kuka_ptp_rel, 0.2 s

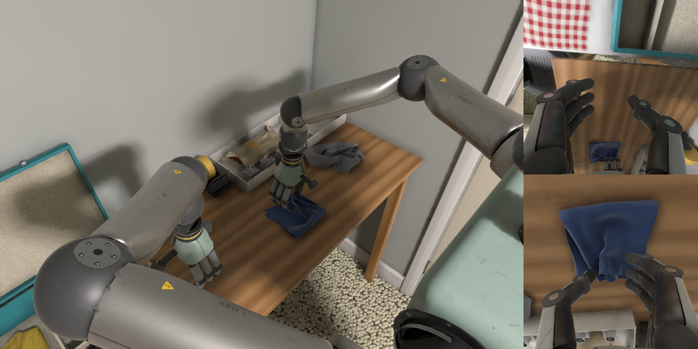R joints 95 26 -113 78 -70 9 53, 602 -177 53, -1 2 -100, 0 100 2, 43, tips 0 -31 145, 23 29 146, 0 30 147, -23 29 146. L joints 113 32 -123 101 -65 11 -22, 560 194 134, 7 0 -100, 100 2 7, 49, tips 0 34 145, 23 -33 147, 0 -32 147, -23 -33 147. Torso joints 705. Base. Camera 96 406 886, 53 -49 -69, -70 -72 -3

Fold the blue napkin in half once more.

R: PTP_REL {A1 -0.91, A2 0.49, A3 -0.14, A4 0.36, A5 0.83, A6 -0.82, A7 0.08}
R: GRIP(34.4)
R: SET_thumb({thumb_x 0.0, thumb_y 3.7, thumb_z -1.1})
R: SET_index({index_x 0.0, index_y -1.4, index_z -0.5})
R: SET_middle({middle_x 0.0, middle_y -2.9, middle_z -0.4})
R: SET_ring({ring_x 0.0, ring_y -1.0, ring_z 0.0})
L: GRIP(49.4)
